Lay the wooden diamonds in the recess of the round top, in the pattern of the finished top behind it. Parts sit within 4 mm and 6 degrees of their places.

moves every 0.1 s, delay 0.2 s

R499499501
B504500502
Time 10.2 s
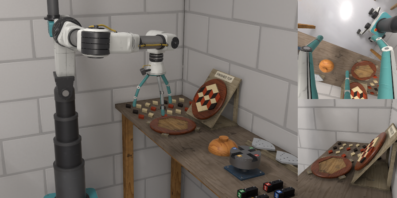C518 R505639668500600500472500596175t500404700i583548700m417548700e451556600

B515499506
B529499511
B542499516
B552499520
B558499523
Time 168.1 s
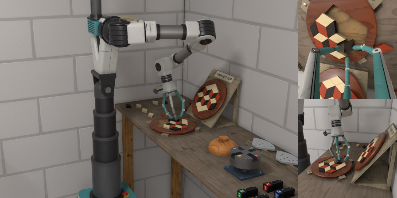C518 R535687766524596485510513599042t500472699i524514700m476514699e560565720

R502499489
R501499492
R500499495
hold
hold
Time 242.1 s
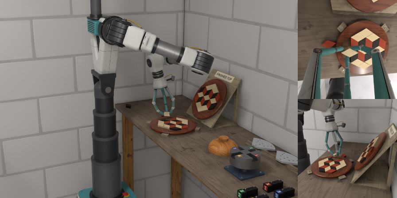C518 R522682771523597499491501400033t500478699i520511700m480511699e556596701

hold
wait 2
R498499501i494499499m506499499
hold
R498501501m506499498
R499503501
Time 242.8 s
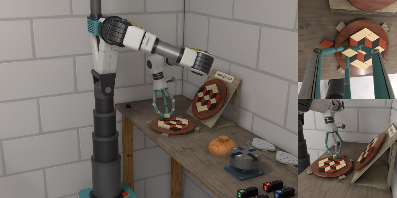C518 R523683770523597498491500400033t500478699i520511700m480511700e555597700

R499507501500500501500
R499509500
R499510499
R500508498
R500506499i493499498
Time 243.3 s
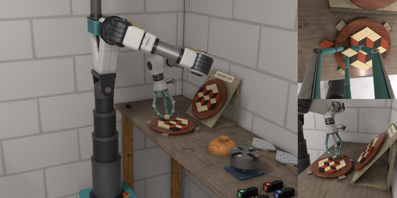C518 R523686770522597498491500400032t500478699i520511700m480511700e555598700

R500504499
hold
hold
Rm507499498
hold
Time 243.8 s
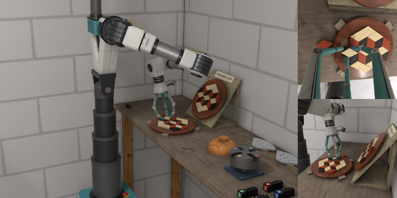C518 R523688770522597498491500400032t500478699i520511699m480511700e555599699

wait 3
R499500501
hold
hold
Rt500494500i498502499m502502499
Ri499503499m502503499
Ri500503499m501503499
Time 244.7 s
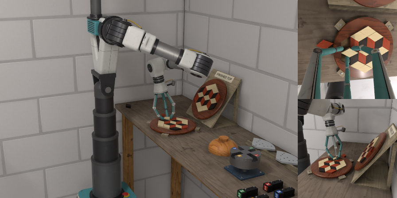C518 R523688770522597498491500400033t500478699i520511699m480511699e555599699

Ri501503500
R500499500m500502500
R502498500i501501500m499501500
R503497500
R503497500i501500501m498500501
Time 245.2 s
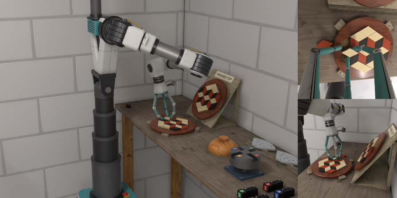C518 R523688770522597498491500400040t500472700i522515699m479515699e555599699

Ri502499501
Rm499500500
hold
Rm500499500
Rm501499500
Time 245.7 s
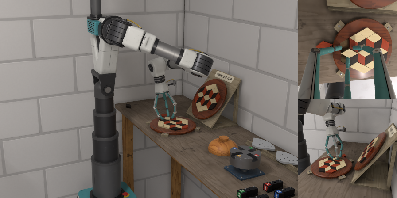C518 R524688770522597498491500400043t500472700i524514700m476515700e555598698

hold
hold
hold
R497498501
R495496501
R495491501
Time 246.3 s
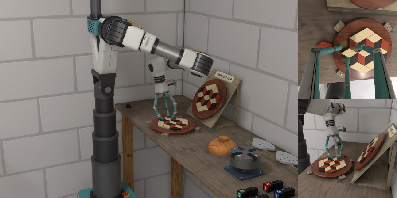C518 R524688770522597498491500400043t500472700i524514700m476514699e555598698

R496487501
R497487501500501499500
R497489500501504499500
R498493500502508499500
R498496499503512498500
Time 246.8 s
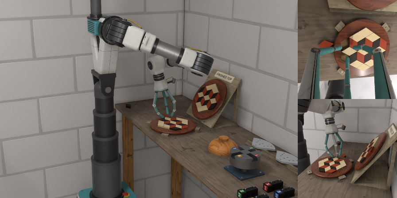C518 R523684770523597498491500400043t500472700i524514700m476514699e555597698

R498498497503515498500
R498498497504518498500
R499498497505519497500
R498498496505520497500
R498499496505519497500
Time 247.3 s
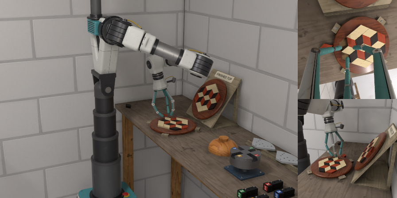C518 R523683769524597498473505404043t500472700i524514700m476514699e554599698

R498499497504519497500
R498500498504516498500
R499500498503513498500
R499502499502509499500
R499505499501505499500
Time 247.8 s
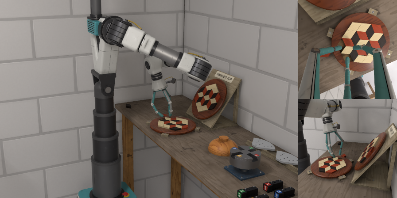C518 R523683767527596498450512415043t500472700i524514700m476514699e553603696

R499509500
R499512500
R500510500
R502506499
R503502498
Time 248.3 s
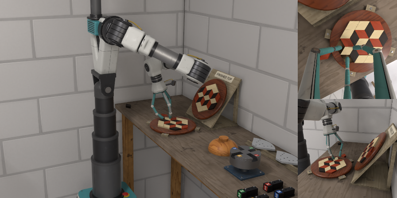C518 R523686767528596498445514418043t500472700i524514700m476514699e551605695

R503500498
hold
R501499500
hold
hold
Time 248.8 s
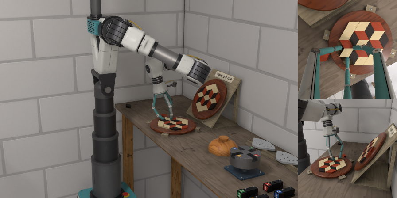C518 R525687766528596497445514418043t500472700i524514700m476514699e551606694

hold
R497498501
R495496501
R494491501
R494486502
R491485508500499501500
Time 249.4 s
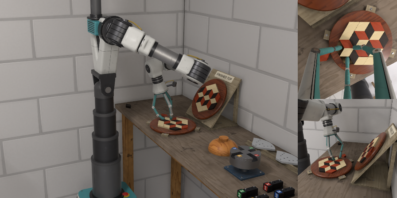C518 R524687766528596498445514418043t500472700i524514700m476514699e551605694

R486487517500497502500
R477491530499493503500e502503534
R468494541499490504500e500506548
R462497550498489505500
R458498554499488506500
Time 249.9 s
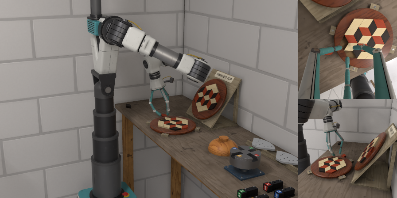C518 R519682772526597499448513415043t500472700i524514700m476514699e552605700

R456499556499487507500
R456499556499487507500
R456499557499487507500
R455499557499487506500
R455499557499487506500
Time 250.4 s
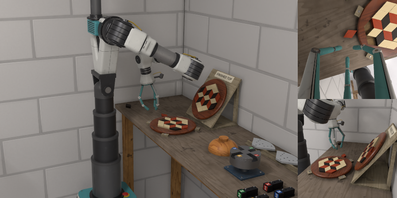C518 R502682794518598500463507408043t500472700i524514700m476514699e548610725

R455499557499487507500
R456499557500487507500
R456499557500487507500
R457499556500487506500
R459500553500488506500
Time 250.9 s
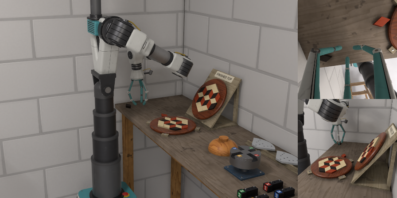C518 R484682817508600500479502402043t500472700i524514700m476514699e538612748

R464501546500489505500
R471503537500491504500
R480505524
R488507514
R494507506501499501500
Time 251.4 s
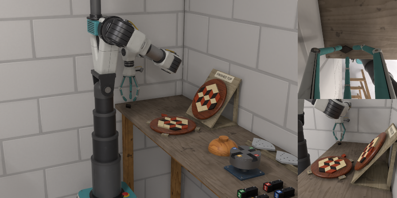C518 R469683836501600499495500400043t500472700i524514700m476514699e525612766

R498505502
hold
R500501499500500500500
hold
hold
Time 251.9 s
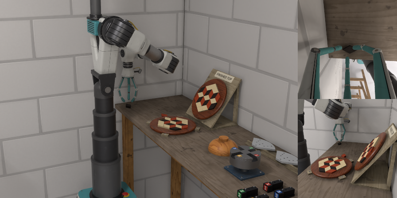C518 R467685838500600500496500400043t500472700i524514700m476514699e522612768

R499499500
hold
R499504500
R499513500
R499520500
R499520500
R499515500
hold
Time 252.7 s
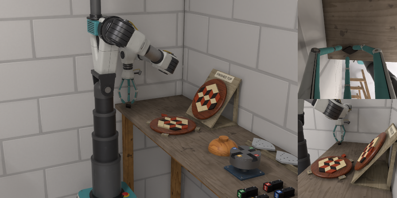C518 R467689838500600500496500400043t500472700i524514700m476514699e521614768

hold
hold
hold
hold
Rt500505500i496497500m504497500
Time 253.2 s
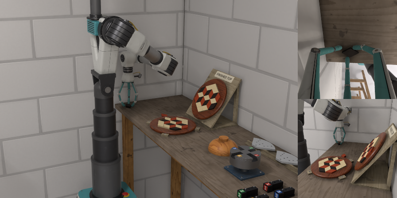C518 R467693838500600500496500400043t500472700i524514700m476514699e520615767

hold
Rt500501500i499499500m501499500
Rt500503499i494497499m505497499
R499496500t500503499i494498498
R499489500t500504499i494497498m506497498
R500480499500499500500
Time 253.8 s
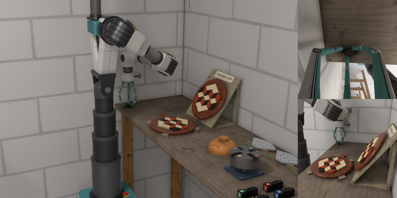C518 R467693838500600500496500400033t500477699i520511700m479511699e520615767

R502472497500497500500t500498501i500501501m501502500
R510472488500493501500t500498501i499502501e516491491
R524478475499488502500i499503501m501502501
R536487462498483503500
R544493454498479504500i498501499m502501500
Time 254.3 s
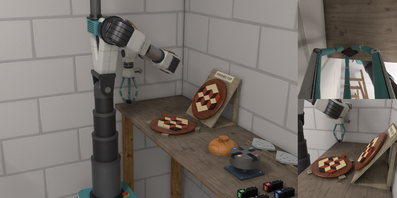C518 R469684836500600500501500400034t500478699i521511700m479512699e523612767

R547495450498477504500i498500499m503500500
R547497449498477504500i497499499
R548497449498477504500m503499499
R548498449498477504500
R548498450498477504500i497498499m503499499
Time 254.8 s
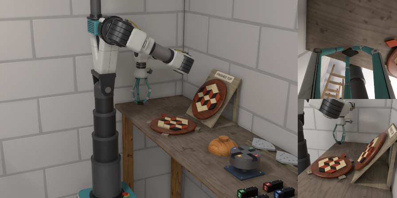C518 R486682818495600497529499404034t500478699i521513700m479512700e539609749

R547498450497477503500m503499499
R547498450497477503500i496498499
R547497450497477503500m504499499
R546498451498477504500
R545498452498477504500i496499499
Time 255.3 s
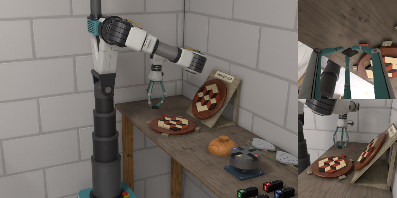C518 R506681797492599492558498419033t500478699i521511700m480512700e551602726

R541499457498480503500
R535500463498483502500i495500499m504499499
R525502473498487502500
R515505484
R507506492
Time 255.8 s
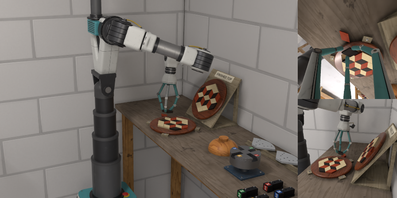C518 R523681779490599487579500438033t500478699i520511699m480512700e556596706

R502505497i495499499m505499499
R500503500
hold
hold
Ri494499499
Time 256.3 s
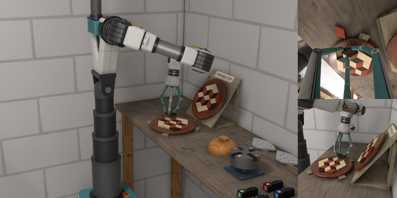C518 R526683776490598486582500442033t500478699i520512700m480511700e556595702

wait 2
R498502500
R499504500499500500500m506499498
R499507500
R499509500
R499508499m506499499
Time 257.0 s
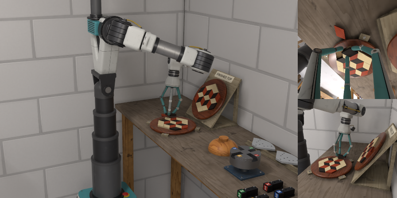C518 R526684776490598485582500442033t500478699i520511700m480511699e556596702

R499506499
R499504499
R499503499i494499499
hold
hold
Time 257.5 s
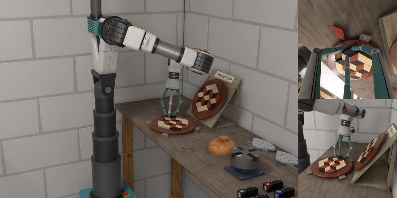C518 R526687775490598485582500442033t500478699i520511700m480511699e556597703

Ri493499498
Rm507499499
hold
hold
Rt500499500i494499498m506500498
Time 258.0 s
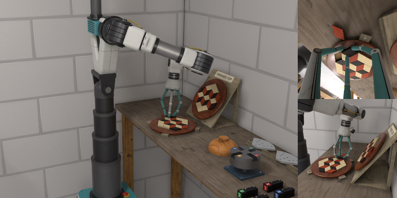C518 R526688775490598485582500442033t500478699i520511700m480511700e556597703

Rt500494500i499502499m502502499
Rm501503499
Ri500503499m501503499
Ri500502499m500502499
R499495500m499501499
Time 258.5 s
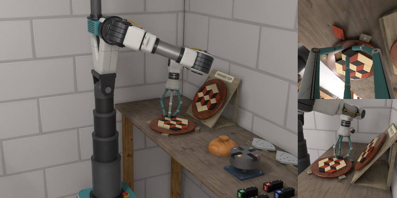C518 R526688775490598485582500442038t500472699i521513699m479513699e556597703

R499490500i501501500m499500500
R499488500m498500500
Ri502500501m498499501
R499494501i502500501
Rm499500501
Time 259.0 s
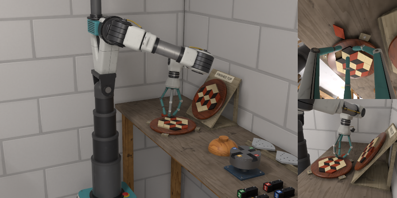C518 R526686775490598485582500442041t500472699i522515698m478514699e556596702

hold
hold
R498494502500502499500
R498490503501506499500
R497490507501512498500
R495493510502517497500
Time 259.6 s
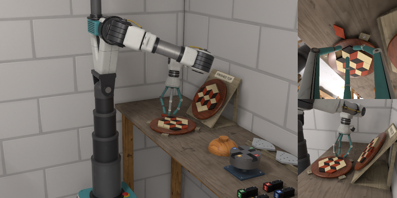C518 R526684775490598485581500442043t500472699i524515699m476514700e556596702

R494496513502520496500
R494498515502522496500
R494499515502524496500
R494499516502524495500
R493499516503524495500
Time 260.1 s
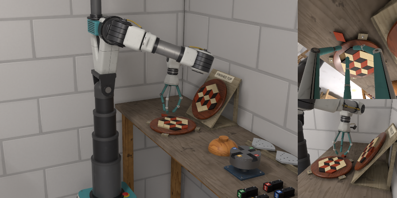C518 R525682779491599489567498425043t500472699i524515699m476514700e556596703

R493499516503524495500
R493500516503524496500
R493499515502524496500
R494500515502524496500
R493500515502522496500
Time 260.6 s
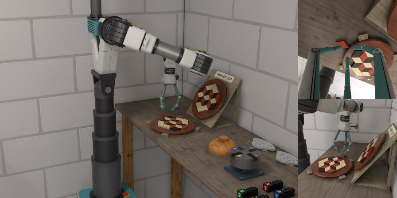C518 R523682786494600496538498407043t500472699i524515699m476514700e555599706

R494501513502519496500
R495502511502516497500
R497505507501511497500
R497507505
R498507502
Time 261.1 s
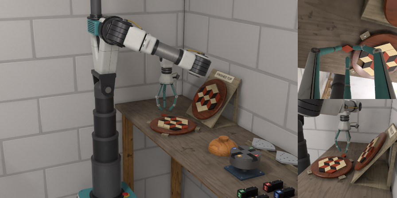C518 R522683792499600499509499400043t500472699i524515699m476514700e554602710

hold
R499502500
hold
hold
hold
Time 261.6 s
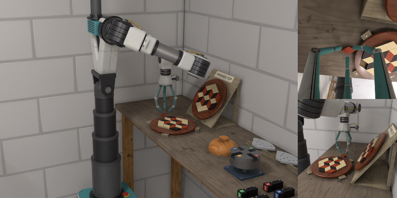C518 R521685793500600500504500400043t500472699i524515699m476514700e553603711

R496507502
R494514503
R494518503
R496517502
R498513501
R498509501
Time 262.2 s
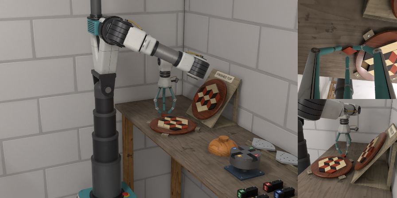C518 R520689793500600500504500400043t500472699i524515699m476514700e552605712

hold
R499502501
hold
hold
hold
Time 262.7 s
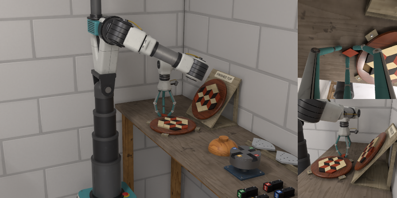C518 R520693793500600500504500400043t500472699i524515699m476514700e551607712

Rt500502500i498498500m502498500
Rt500505500i496497500m504497500
hold
Rt500502499m503498499
Rt500502499i495497498m506497498
Rt500502499
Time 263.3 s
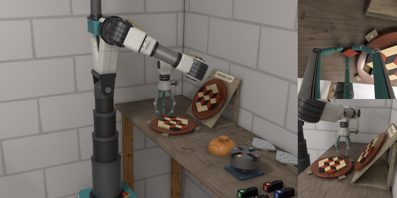C518 R520693793500600500504500400035t500476699i521512699m479512700e551607712

Rt500503500i494497499m506498499
hold
hold
Rt500498501i499502500m500502500
R498498500
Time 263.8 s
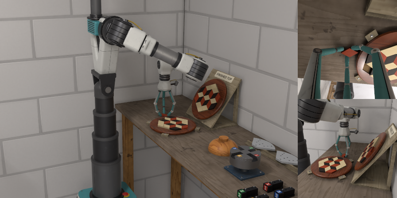C518 R520693793500600500504500400031t500480698i521510699m480510699e551607712

R498492500m501502500
R499485500500499500500i498501500
R499478500500498500500
R499476500500496501500m502500500
R498478499499490501500i497500500
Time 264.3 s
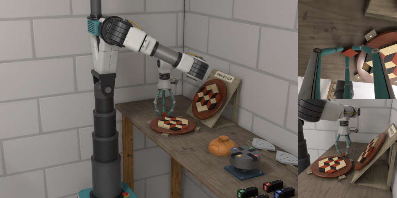C518 R520690793500600500505500400034t500478699i521512700m479512700e552606712

R498483497498483501500i497499500m503499500
R497488494498478501500
R496492492498476501500
R496494490498475501500i497499499m503499499
R495496489497475501500m504499499
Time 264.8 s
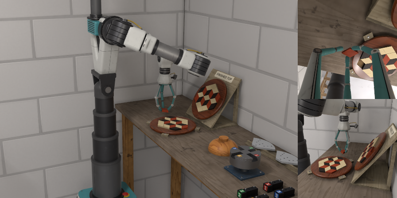C518 R520683792499600498523499403034t500478699i521512700m479512700e554602712

R496497489497474502500i496499499
R495498489497474502500i496499499
R495498489498474502500m504499499
R495498489498475501500
R495498489498475501500
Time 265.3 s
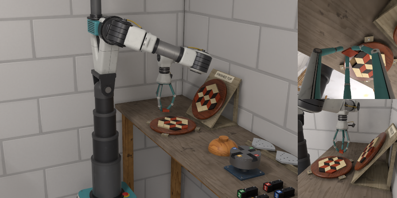C518 R518682787498600494556496417033t500478699i520512700m479512700e555598711

R495498488498475501500i496498498
R495498489497474501500m505499499
R495499488497474502500i495499498
R495499489497474502500
R495498489498475501500i495500499
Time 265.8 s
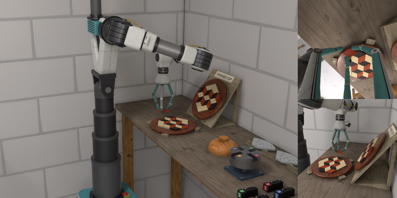C518 R517682782499600491582495442033t500478699i520510699m480511700e556595710

R495498489498475501500
R495498488498475501500i495500500
R495499488497475501500m506499499
R495499488497475501500
R495499489497475501500m506499498
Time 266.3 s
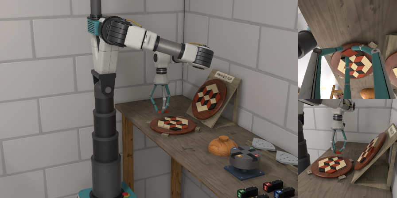C518 R515681777501599488597496475033t500478699i520511699m480511700e557593710

R495498489498474502500
R495498488498474502500
R495498488498474502500
R495499489497475501500i494499498
R495499489497477501500
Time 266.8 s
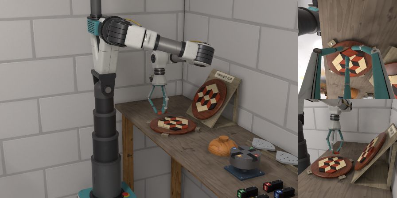C518 R514681773504599486600497507033t500478699i521511700m480511699e558590710

R495500491498480501500i493499498
R496501492498483501500m506499499
R497504494i493500499
R498506497499494500500
R498506499
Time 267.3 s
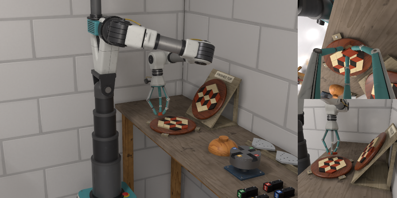C518 R513681768507599484592500539033t500478699i520511699m480511699e559587710

hold
Ri493499498
R499500500
Ri493498498
Rm507499499
